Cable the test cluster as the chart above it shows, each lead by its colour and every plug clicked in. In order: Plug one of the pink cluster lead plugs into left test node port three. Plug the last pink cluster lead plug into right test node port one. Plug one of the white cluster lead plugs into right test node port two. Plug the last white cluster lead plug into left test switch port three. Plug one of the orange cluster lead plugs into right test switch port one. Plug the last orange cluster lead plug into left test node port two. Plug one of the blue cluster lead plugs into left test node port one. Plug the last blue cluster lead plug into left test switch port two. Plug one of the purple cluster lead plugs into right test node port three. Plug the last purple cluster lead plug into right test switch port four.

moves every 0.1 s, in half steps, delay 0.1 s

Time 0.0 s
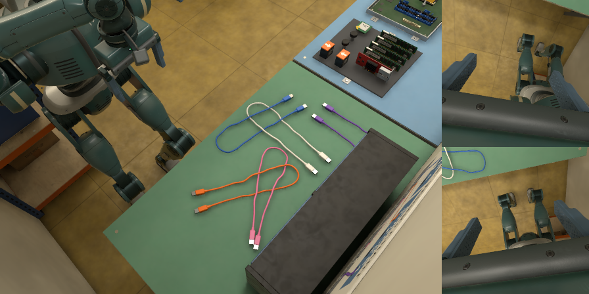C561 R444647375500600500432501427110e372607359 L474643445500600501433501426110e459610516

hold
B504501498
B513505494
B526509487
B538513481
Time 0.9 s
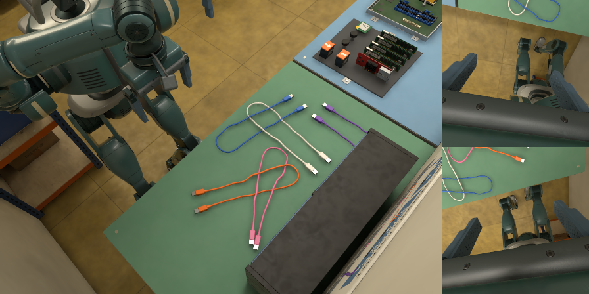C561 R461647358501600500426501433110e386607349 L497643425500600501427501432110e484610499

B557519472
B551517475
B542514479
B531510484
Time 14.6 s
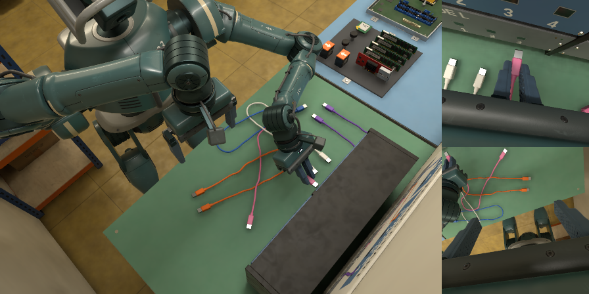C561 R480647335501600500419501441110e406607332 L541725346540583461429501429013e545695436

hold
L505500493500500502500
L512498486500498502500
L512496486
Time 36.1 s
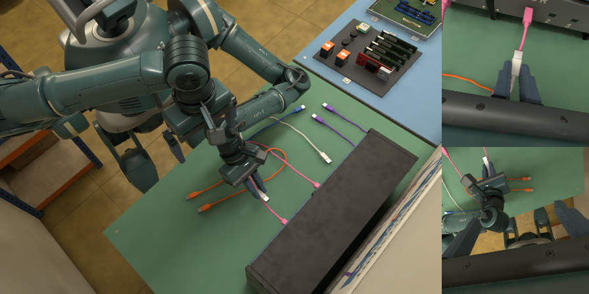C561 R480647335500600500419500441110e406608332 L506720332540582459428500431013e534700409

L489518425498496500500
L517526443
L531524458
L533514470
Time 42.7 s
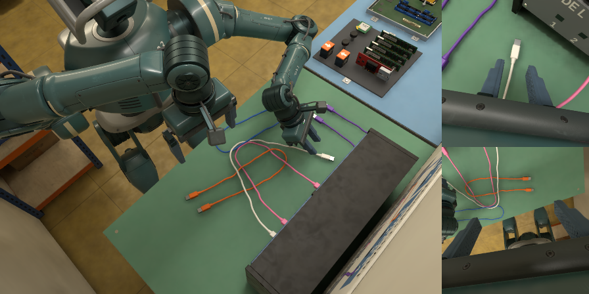C561 R480647335501600500419501441110e406607332 L550728373553582479463500407034e545696454

L500500500
hold
L508508497500502500500
L521526493500504500500
L531540490500504500500
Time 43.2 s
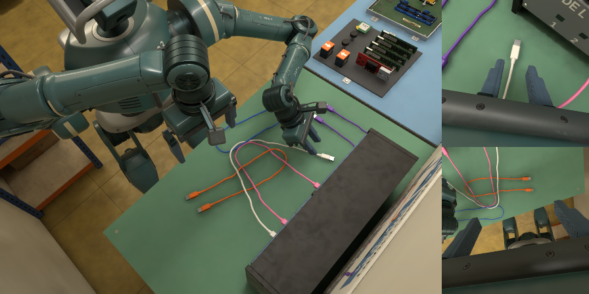C561 R480647335501600500419501441110e406607332 L550729373553582479463500407034e544696454

L533544490
L527538491500502500500
L519528492
L511516495e502496498
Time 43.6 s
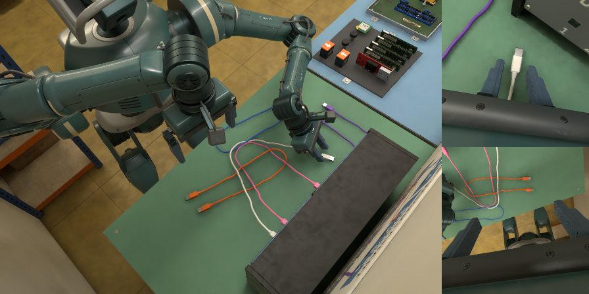C561 R480647335501600500419501441110e406607332 L557737371553582478461500408034e544698456

L506508497
hold
hold
L504504500500500500466
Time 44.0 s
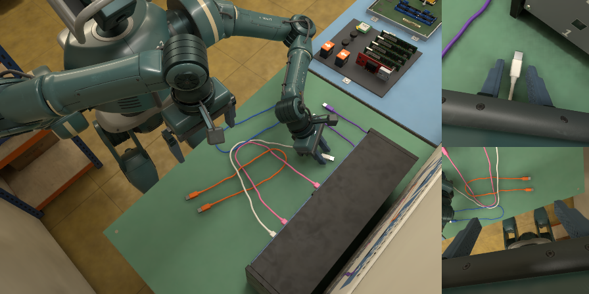C561 R480647335501600500419501441110e406607332 L558739370553582478461500408034e544697456

hold
hold
hold
hold
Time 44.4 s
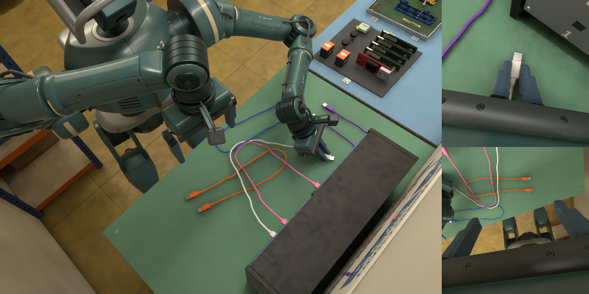C561 R480647335501600500419501441110e406607332 L558739370553582478461500408014e544697456

L500504500
L500502500
L494482503
L486458504
L476428503500502500500
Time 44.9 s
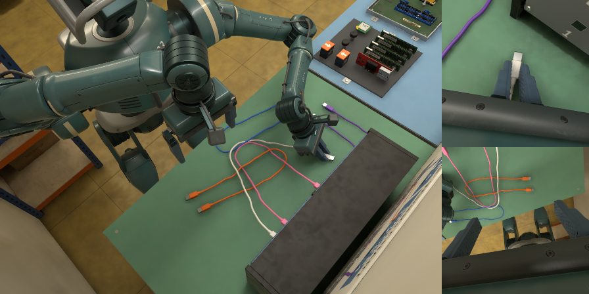C561 R480647335501600500419501441110e406607332 L558738370553582478461500408013e544697456

L466412500500508500500
L456408489500516500500
L449414478500522500500
L443422465500528500500
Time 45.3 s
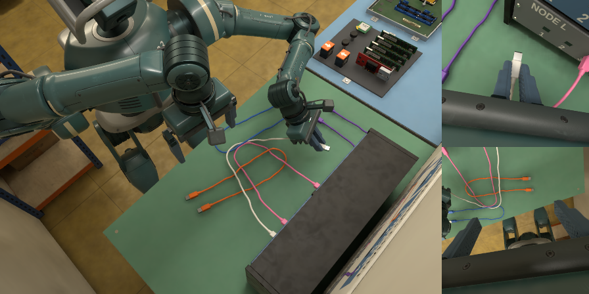C561 R480647335501600500419501441110e406607332 L550718369551582473453500412013e546692451

L444430457500534500500
L455448449500534500500
L473468447500530500500
L502494449500518500500e501494474
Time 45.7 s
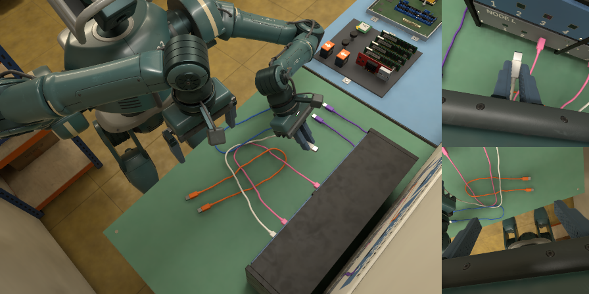C561 R480647335501600500419501441110e406607332 L540706361544582463436500423013e547691442

L525512459500508500500
L530516468
L523510477
L512502486
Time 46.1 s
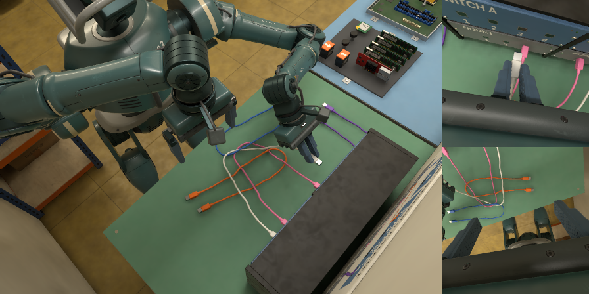C561 R480647335501600500419501441110e406607332 L543707352541582460430500429013e547690438

hold
hold
hold
hold
L509498493500500502500
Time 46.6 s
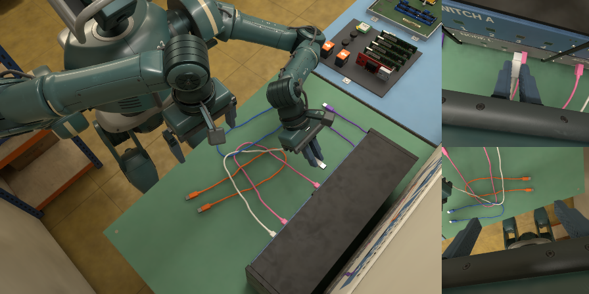C561 R480647335501600500419501441110e406607332 L544707350541582460430500429013e547690437

L518498486502500504500
L518498484
L513498488
L509498491
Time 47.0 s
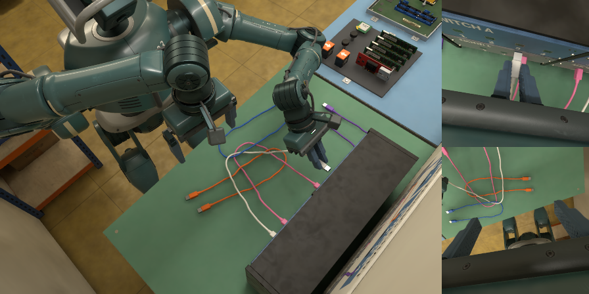C561 R480647335501600500419501441110e406607332 L547707347539583461430500429013e547690435

L507500493
L505500493
L505500493
L507500493
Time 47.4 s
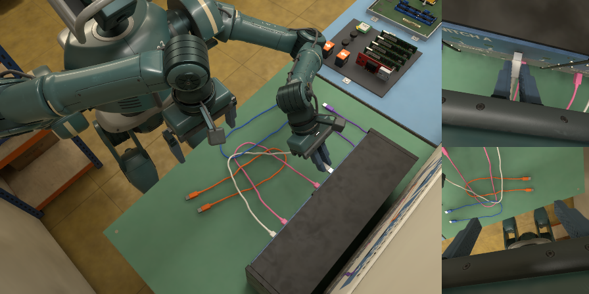C561 R480647335501600500419501441110e406607332 L549707346539583461430500429013e547690434

L507500493
hold
hold
hold
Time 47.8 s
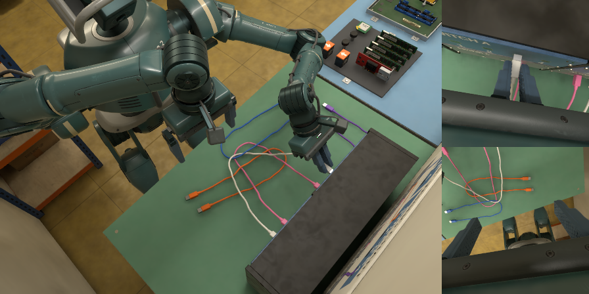C561 R480647335501600500419501441110e406607332 L550707345539583461430500429013e546690433

hold
L509500493
L515500488498500498500
L518500484496500497500
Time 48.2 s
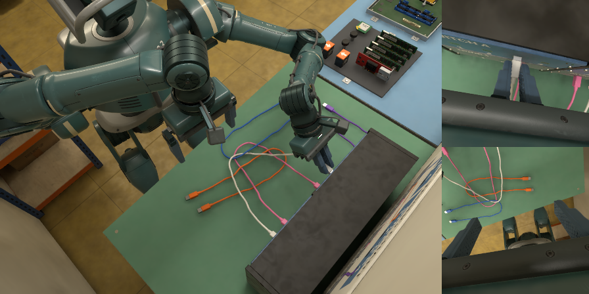C561 R480647335501600500419501441110e406607332 L550707345539584461430500429013e546690433

L522500481
L522500481496498497500
L522500481495498495500
L522500481493500493500
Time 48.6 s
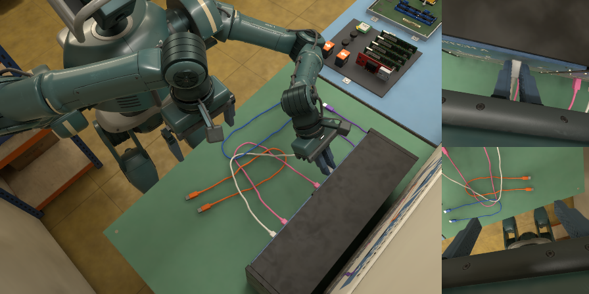C561 R479647336501600500420501441110e406607332 L551707344539583461430500429013e546690432

L522500481489500491500
hold
hold
L515500488493498495500
